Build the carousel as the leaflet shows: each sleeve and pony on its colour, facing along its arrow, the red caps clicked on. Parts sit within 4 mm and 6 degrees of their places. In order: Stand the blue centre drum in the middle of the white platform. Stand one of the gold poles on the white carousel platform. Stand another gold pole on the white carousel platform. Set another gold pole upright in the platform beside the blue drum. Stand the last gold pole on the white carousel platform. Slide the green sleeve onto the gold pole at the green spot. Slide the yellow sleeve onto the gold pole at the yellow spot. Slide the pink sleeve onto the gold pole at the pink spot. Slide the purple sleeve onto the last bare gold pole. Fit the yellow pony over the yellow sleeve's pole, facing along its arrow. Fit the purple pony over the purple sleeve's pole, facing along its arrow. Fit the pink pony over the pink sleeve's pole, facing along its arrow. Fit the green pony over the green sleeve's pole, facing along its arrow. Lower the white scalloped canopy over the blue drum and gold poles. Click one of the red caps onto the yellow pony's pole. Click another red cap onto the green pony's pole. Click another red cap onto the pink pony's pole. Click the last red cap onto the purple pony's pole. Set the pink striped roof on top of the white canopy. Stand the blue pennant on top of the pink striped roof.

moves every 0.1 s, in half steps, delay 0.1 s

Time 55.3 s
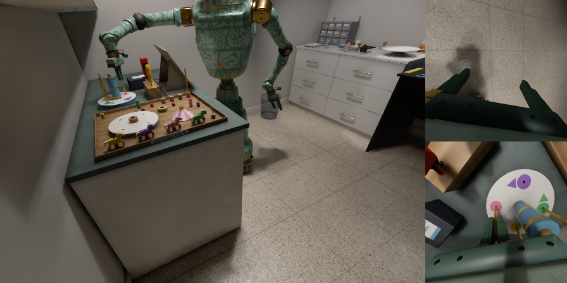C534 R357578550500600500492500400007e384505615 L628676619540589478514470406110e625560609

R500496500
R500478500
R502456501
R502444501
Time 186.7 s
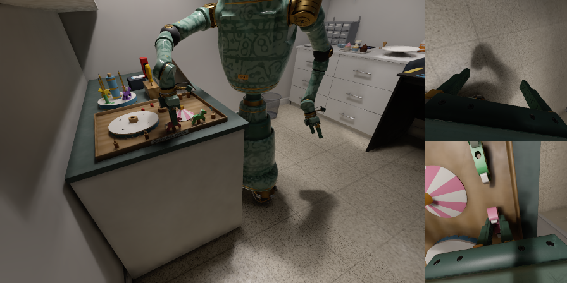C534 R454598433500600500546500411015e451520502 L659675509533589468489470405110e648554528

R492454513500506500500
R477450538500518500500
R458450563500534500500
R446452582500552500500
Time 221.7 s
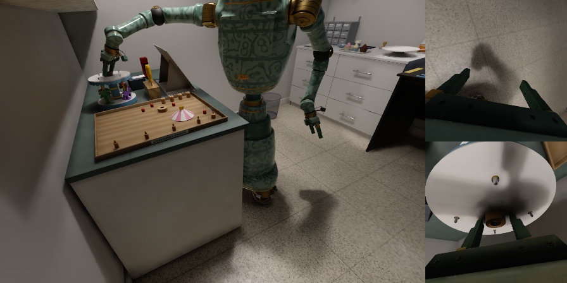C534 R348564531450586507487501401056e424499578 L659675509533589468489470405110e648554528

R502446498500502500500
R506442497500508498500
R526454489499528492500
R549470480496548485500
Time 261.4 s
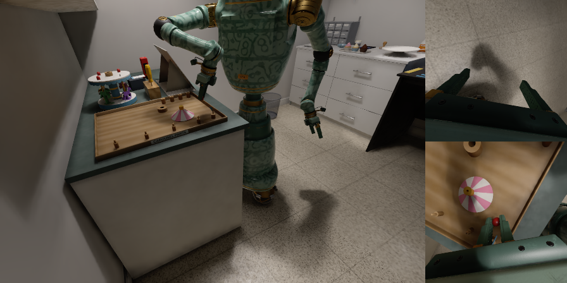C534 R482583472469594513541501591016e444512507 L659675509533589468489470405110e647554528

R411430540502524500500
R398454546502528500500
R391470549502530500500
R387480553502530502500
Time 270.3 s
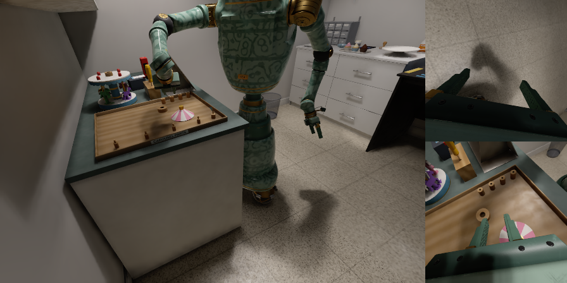C534 R449580473487572569598500518034e451512500 L659675509533589468489470405110e648554528

R546518471502500500500
R522510485
hold
hold
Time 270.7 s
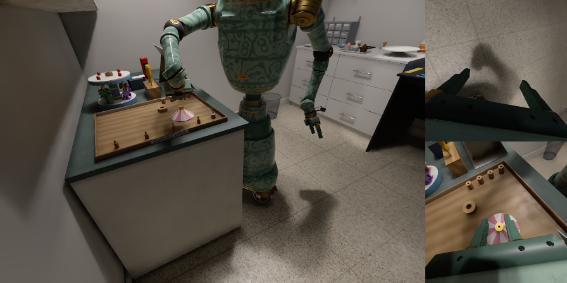C534 R458584468487570570598500518034e458515496 L659675509533589468489470405110e648554528

hold
R500498500
hold
hold
R498498500
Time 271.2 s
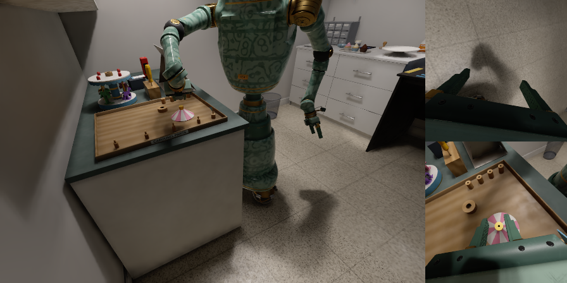C534 R458584468487571570598500518034e458515496 L659675509533589468489470405110e648554528

hold
hold
hold
R502524502500500500516
R501546506
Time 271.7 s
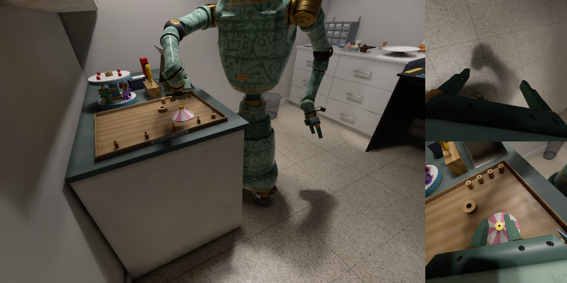C534 R457584468487571570598500518034e458516496 L659675509533589468489470405110e648554528

R499556506
R498548502
R500530500
hold
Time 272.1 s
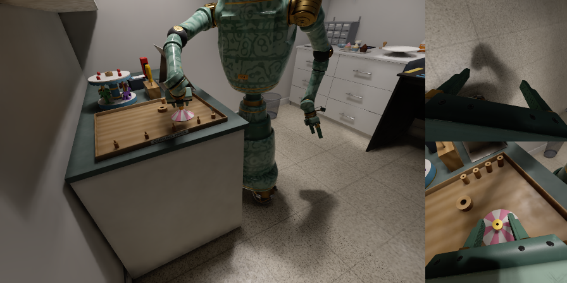C534 R457593469488570570598500517050e461523495 L659675509533589468489470405110e648554528

hold
hold
R500500502500500500460
R500500502500500500460
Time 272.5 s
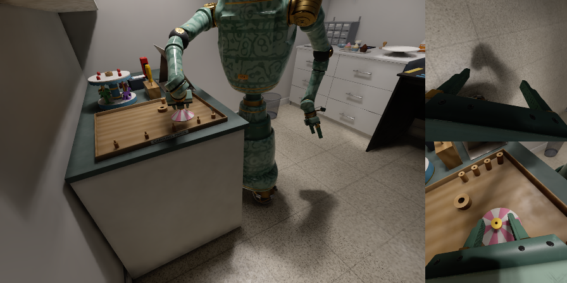C534 R457595469487571570598500518050e462524495 L659675509533589468489470405110e648554528

R500500500500500500461
hold
R500488500
R500464500
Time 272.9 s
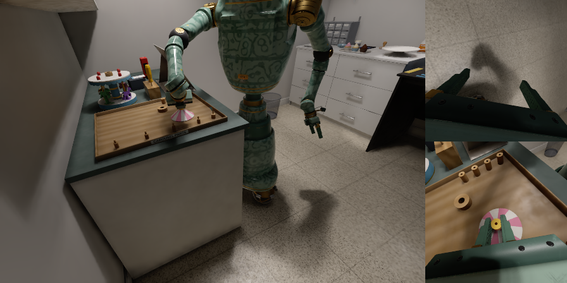C534 R457595469487571570598500518019e462524495 L659675509533589468489470405110e648554528

R500432498500498500500
R500402498500496500500
R498384500500494500500
R496378502502492498500
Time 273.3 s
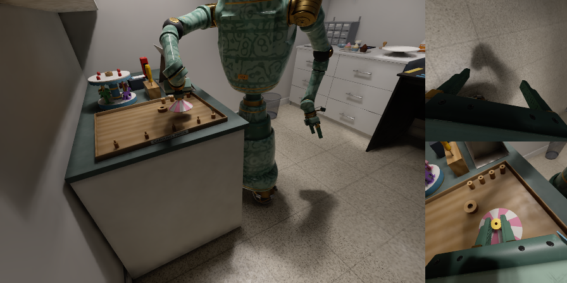C534 R457576468485571569598501521019e455509497 L659675509533589468489470405110e648554528

R487378508502492498500
R470382518502490500500
R448400534500488500500
R424422547502488500500
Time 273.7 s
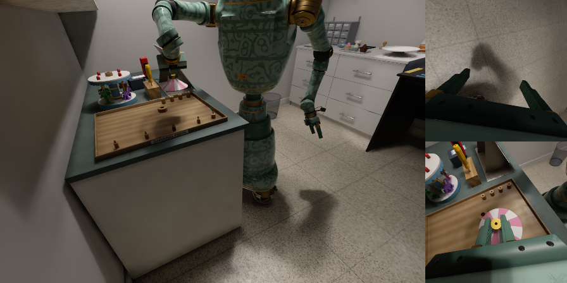C534 R453555471480571568596501527019e452494500 L659675509533589468489470405110e648554528

R405448557502488500500
R396474562502488500500
R394490564500486500500
R391496565500484500500e451492573
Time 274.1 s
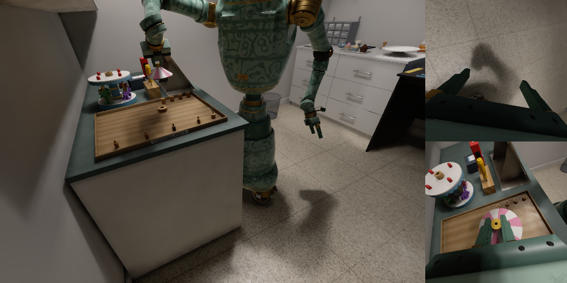C534 R433546483475571566593500536019e443482512 L659675509533589468489470405110e648554528

R391498565502484500500
R391498565502486500500
R389498565500486502500
R392500564500484502500
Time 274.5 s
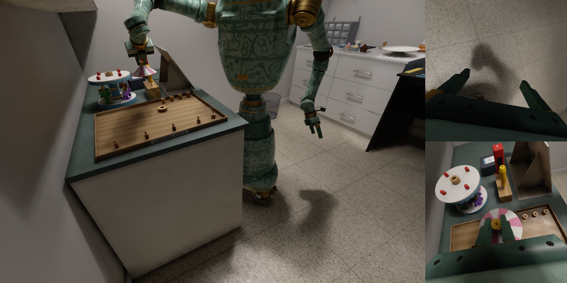C534 R408546497467571562589500546019e432481531 L659675509533589468489470405110e648554528

R391500565500484502500
R391500565500484500500
R391500565500486500500
R391498565502488502500
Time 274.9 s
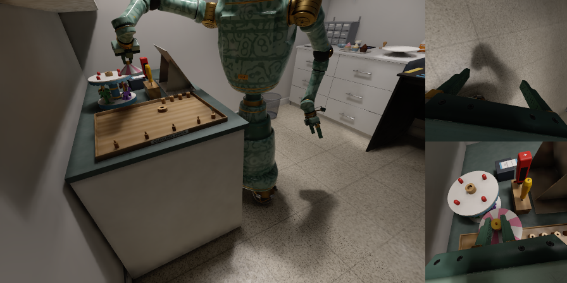C534 R386546510461571558583500555019e427482543 L659675509533589468489470405110e648554528

R391498565502488502500
R391498565500488502500
R393500566500490502500
R396498564500490502500
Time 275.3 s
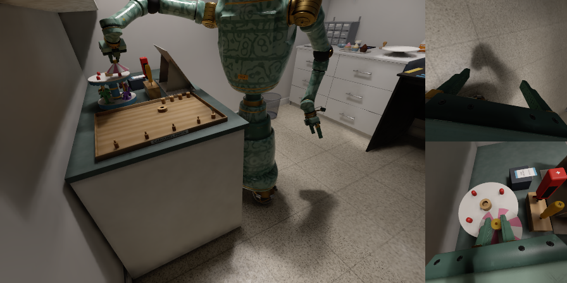C534 R364546523457571556579500561019e425486552 L659675509533589468489470405110e648554528

R409498555
R432498542500494502500
R459498525
R480498512
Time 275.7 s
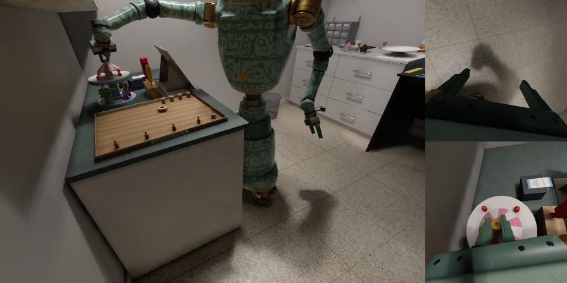C534 R350546532455571554577500564019e424490553 L659675509533589468489470405110e648554528

hold
hold
R500498500
R500500500500502500500
R500506502500506500500
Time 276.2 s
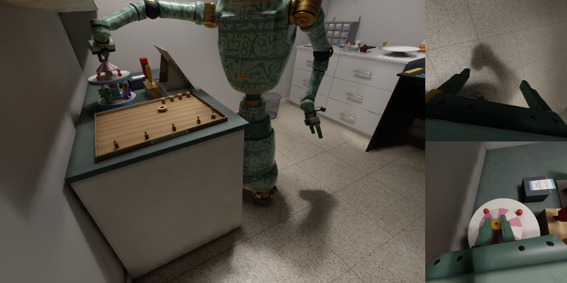C534 R348546533454571554577501564019e424491553 L659675509533589468489470405110e648554528

R500512502500510500500
R500512502500510500500
R502512502500508500500
R502514502e497518496
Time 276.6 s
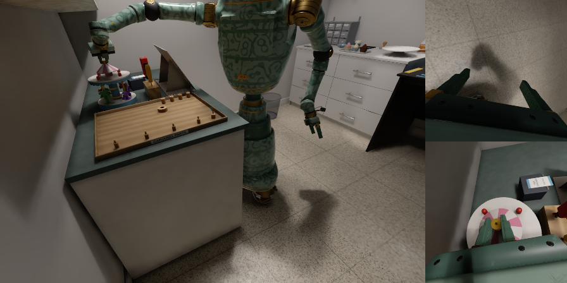C534 R348548533458571556580501559019e424493550 L659675509533589468489470405110e648554528

R500518502
R500522502
R500530502
R498534502
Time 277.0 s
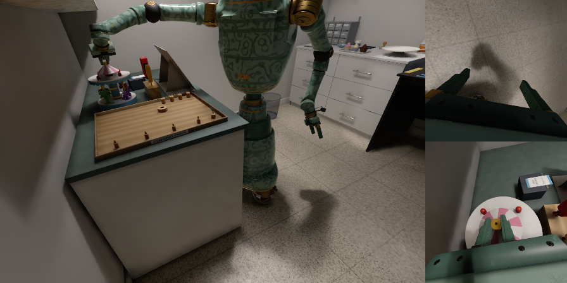C534 R349550533457569558581501559020e424496548 L660675509533589468489470405110e647554528

R496536503
hold
hold
hold
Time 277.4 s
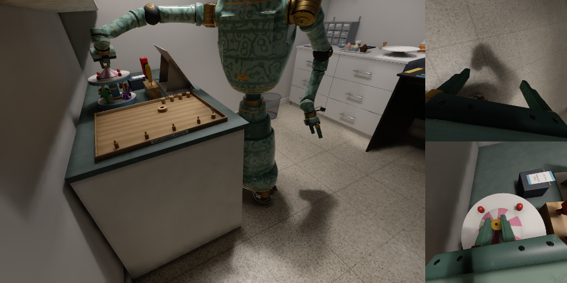C534 R348555533459571557581501558020e423497549 L659675509534589468489470405110e647554528

hold
hold
hold
R500500500500500500518
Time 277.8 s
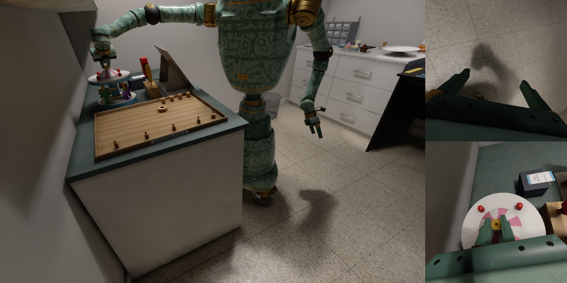C534 R348554533458571557581501559019e423497549 L659675509533589468489470405110e647554528

R500496500
R500480498
R500460498
R504444498
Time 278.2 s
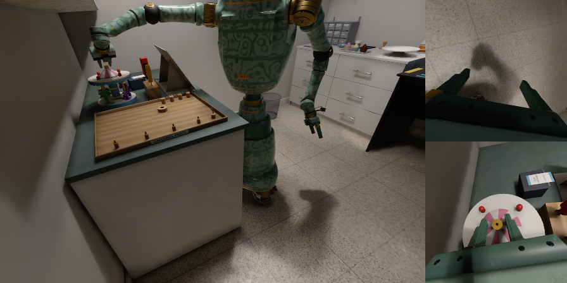C534 R348551533458571556581501559037e424496549 L659675509533589468489470405110e647554528

R515440494
R545454477500502500500
R577470459
R599488449
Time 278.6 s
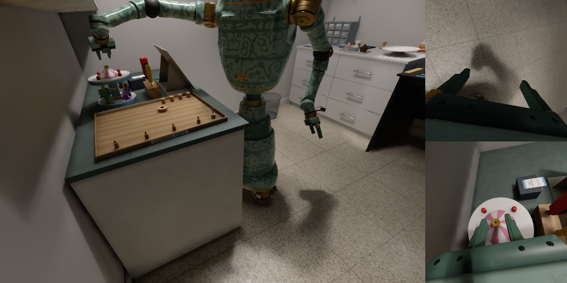C534 R354542530458571556581501558037e424490552 L659675509533589468489470405110e647554528

R605502446500504500500
R607512444
R608516442500506498500
R607516444
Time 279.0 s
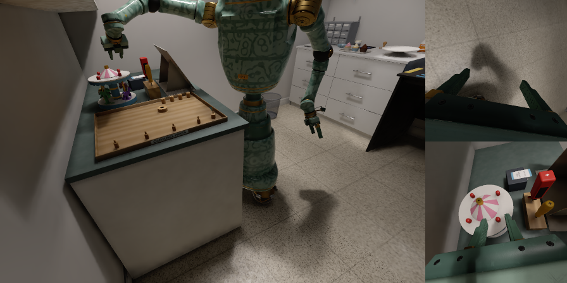C534 R378542517459571557582502557037e426483551 L659675509533589468489470405110e647554528

R607516446500506498500
R607518446
R609520445500506498500
R607518444500506498500
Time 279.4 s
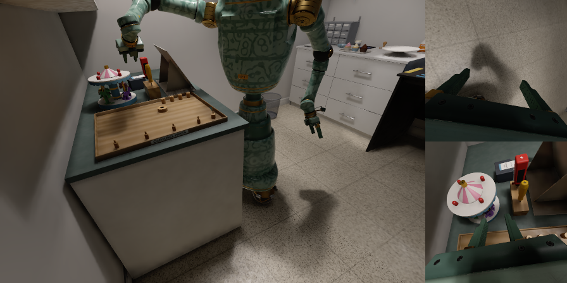C534 R398545508460571558584501555037e427482545 L659675509533589468489470405110e647554528

R607516444500506498500
R609518445500506498500
R609518445500506498500
R607518444500504498500
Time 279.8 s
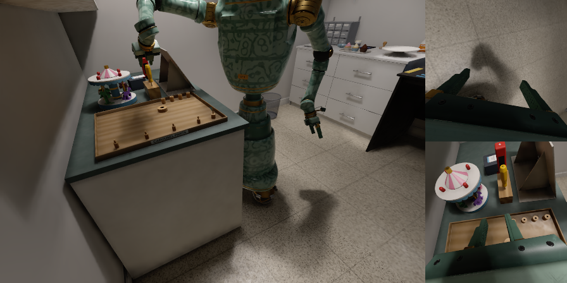C534 R420549497463571560586501552037e430483533 L659675509533589468489470405110e647554528

R607518444500504498500e537510424
R609518445500506498500
R611518445
R609518445500504498500
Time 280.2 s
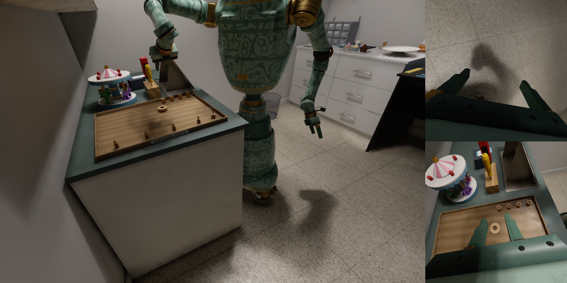C534 R441552486465570562587500549037e438485517 L659675509533589468489470405110e648554528

R609518445500506498500e561520427
R607518444
R610518443498504500500
R609518445498504500500
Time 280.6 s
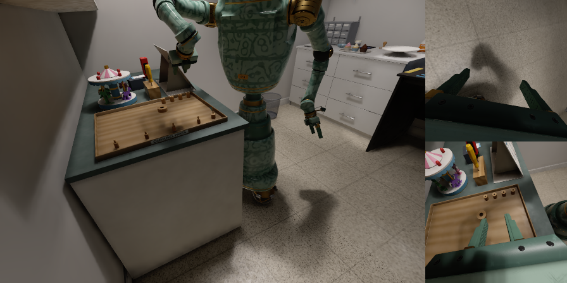C534 R464555474467570563588500547037e450489502 L659675509533589468489470405110e647554528

R609518447
R607518446500502498500
R599516449
R581514459498502498500
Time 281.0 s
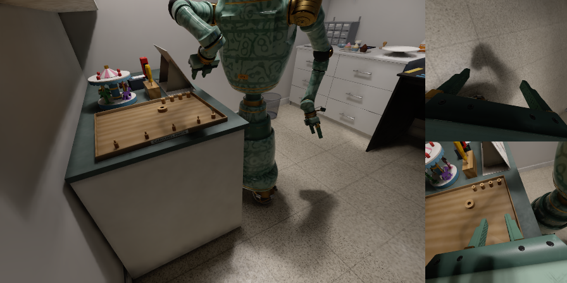C534 R485559463468570564589500545037e468495490 L659675509533589468489470405110e647554528

R558510473
R530506487
hold
hold
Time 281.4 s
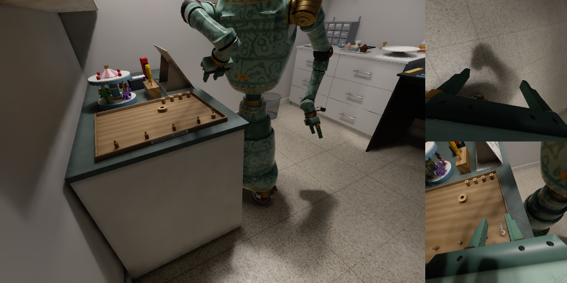C534 R495560459469571564590500544037e481498485 L659675509533589468489470405110e647554528

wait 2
R500500500
hold
R500502500
hold
R500500500
hold
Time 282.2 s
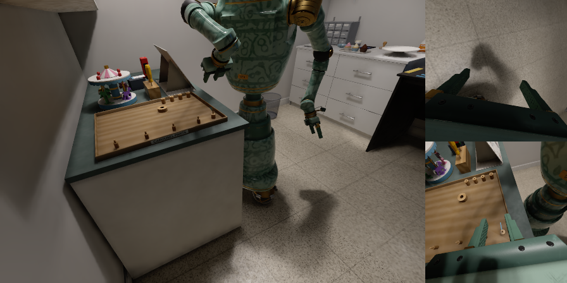C534 R495561459469571563590500544037e481498485 L659675509533589468489470405110e647554528

R500500500 L500500500
R500508500e502506498 L500508500e496508503
R500524500e499518494 L502522502e489522507
R500540500e495530491 L502536502e485536506
R498552498502500500500e493540489 L502548502e480548500
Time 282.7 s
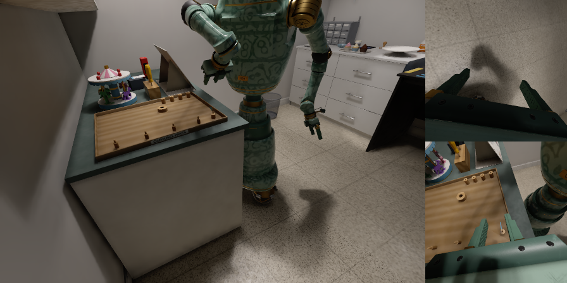C534 R495566459469571563590500544037e480502484 L659679510533589468489470405110e645559529

R498554498e493542489 L500552500e480550496
R500552500e489542489 L500552502502500498500e481550494
R502548500e487538490 L500546500e485546494
R500542500e485536490 L500542500500500500500e489542495
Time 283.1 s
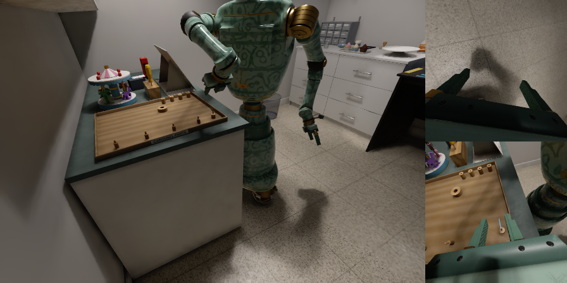C534 R495576458469570564590499544037e479509482 L659689510534589469489471405110e642567528

R500542502e485536490 L500544500e489544493
R500540500e485534490 L500544498e489544491
R502530500e485526490 L498536498e493536495
R502516502498500500500e491510493 L498522498e496522500
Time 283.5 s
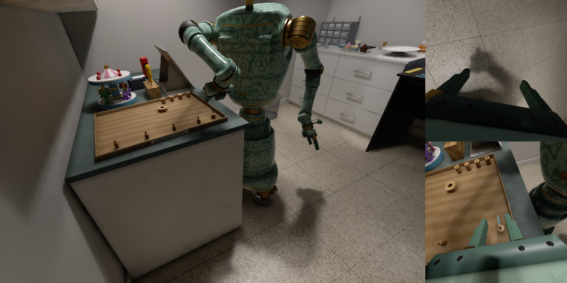C534 R495585458469570564590500544037e476516480 L659698510534589469489471405110e640576526

hold
hold
hold
R500500500
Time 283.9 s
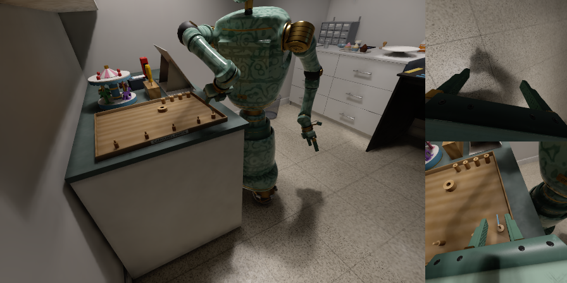C534 R495586459469571563590500544037e475517479 L659700509534589469489471405110e639579526

R500500500500500500490
R500510500500498500500
R502526500500492500500
R502538502502492500500
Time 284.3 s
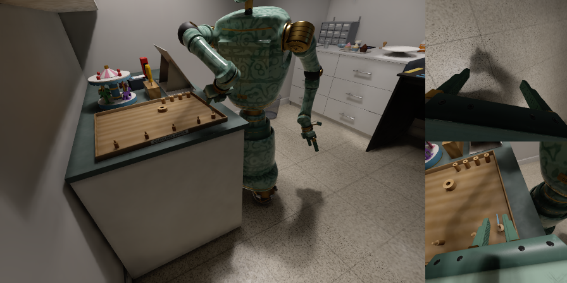C534 R495588458467571563589500546027e476519479 L659700509534589469489471405110e639579526

R500546502
R498546500
R500538500
R502524500
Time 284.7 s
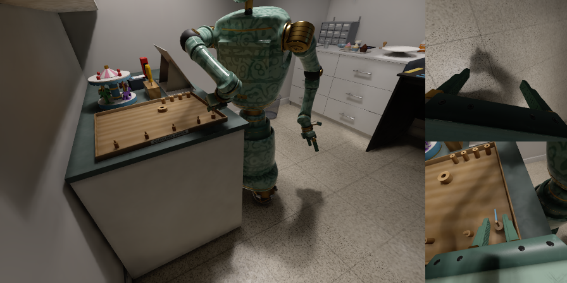C534 R495596459466570563588499548027e477524478 L659700509534589469489471405110e639579526

R500512502
hold
hold
hold
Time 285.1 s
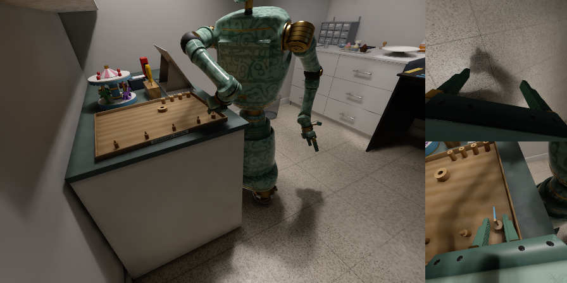C534 R495598459466570563588499548027e477527478 L659700509534589469489471405110e639579526

Re494508501
Re486522502
Re481532506
Re483534506
Re487532507
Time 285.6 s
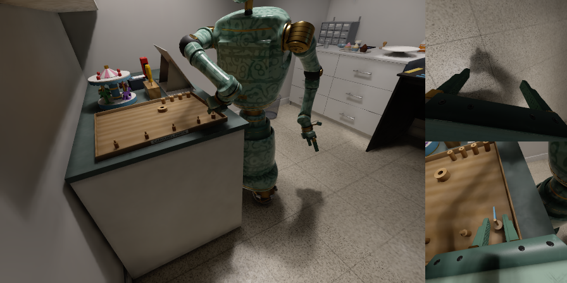C534 R495598459466570563588500548027e474530478 L659700509534589469489471405110e639579526

Re489532505
hold
hold
hold
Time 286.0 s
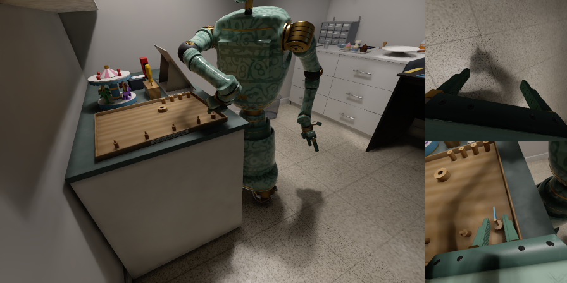C534 R495598459467571563588499548027e472536479 L659700509534589469489471405110e639579526

R500500500500500500495
R500500500
R500500500500500500495
hold
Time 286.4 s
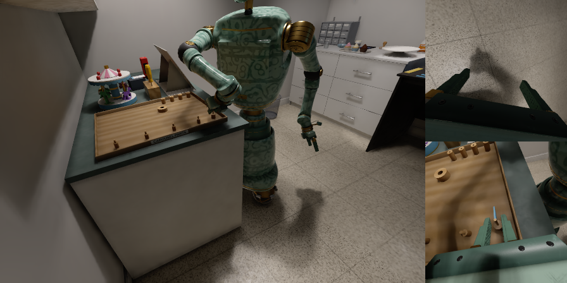C534 R495598458467570563588500548017e472536479 L659700509534589469489471405110e639579526

R500500502500500500495
hold
R500498500500500500497
hold
